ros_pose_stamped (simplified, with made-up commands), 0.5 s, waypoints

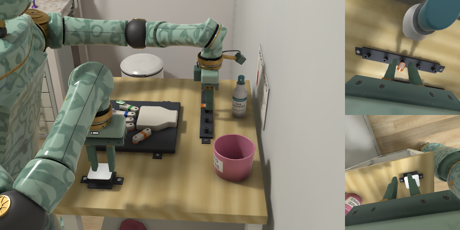R 424 -198 101, 1 1 -100, -100 0 -1, 27. L 656 158 43, 1 1 -100, 0 -100 -1, 30. Base. Camera 638 -901 725, -7 82 -57, 100 7 -2
right_pose: {position: {x: 0.4237, y: -0.1981, z: 0.1015}, orientation: {x: -0.706, y: 0.708, z: 0.001, w: 0.005}}
right_gripper: {position: 0.0270}
left_pose: {position: {x: 0.6563, y: 0.1584, z: 0.0432}, orientation: {x: -1.000, y: 0.000, z: -0.006, w: 0.004}}
left_gripper: {position: 0.0299}
base: {forward: 0.0000, left: 0.0000, turn_left: 0.000}

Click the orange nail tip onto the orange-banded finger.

right_pose: {position: {x: 0.4235, y: -0.1981, z: 0.1014}, orientation: {x: -0.706, y: 0.708, z: 0.001, w: 0.005}}
left_pose: {position: {x: 0.6548, y: 0.1583, z: 0.0390}, orientation: {x: -0.998, y: 0.061, z: -0.005, w: 0.003}}
base: {forward: 0.0000, left: -0.0001, turn_left: 0.000}
